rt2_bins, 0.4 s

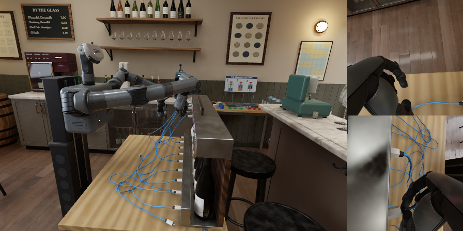R 588 132 321, 21 57 -79, -58 -58 -57, 0, tips 15 38 107, 24 51 109, 6 45 63, -14 43 56. L 426 469 183, 36 -48 -80, 41 -69 60, 11, tips 17 -27 108, 26 -66 109, 6 -44 75, -13 -40 67. Base. Camera 601 -997 636, -7 96 -28, 100 8 2

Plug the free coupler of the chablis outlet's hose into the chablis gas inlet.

0 139 130 132 133 97 138 254 128 130 127 127 126 126 128 128 128 128 128 128 128 128 128 128 128 128 225 128 128 128 128 128 128 128 128 128 128 128 128 128 128 128
